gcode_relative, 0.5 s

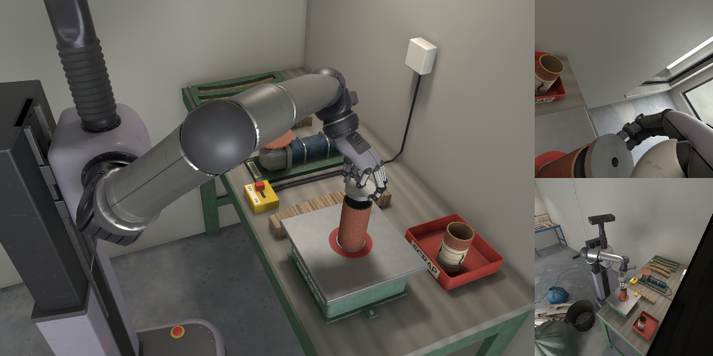R 510 -137 265, 0 0 -100, 55 -84 0, 49, tips 13 8 104, 20 70 105, 5 68 105, -8 36 47. Base. Camera 219 -713 803, 15 75 -64, 98 -19 0

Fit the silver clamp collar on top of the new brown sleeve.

G91 G1 X-0.3 Y0.1 Z-10.4 A0.0 B0.0 C0.0 S34.0
